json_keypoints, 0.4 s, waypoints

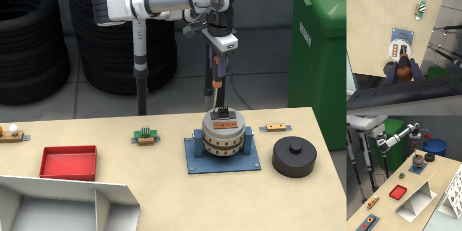R 656 52 320, 0 1 -100, -92 -39 -1, 31. Base. Camera 1876 -158 1261, -74 5 -67, 8 100 0
{"arm": {"points": [655.2, 51.7, 439.7, 679.4, 62.3, 319.9, 632.0, 42.5, 319.6]}, "base": [0.0, 0.0, 0.000]}

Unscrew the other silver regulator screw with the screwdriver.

{"arm": {"points": [652.1, 48.3, 438.7, 657.1, 69.2, 318.8, 647.5, 28.7, 318.6]}, "base": [-0.1, 0.1, 0.000]}
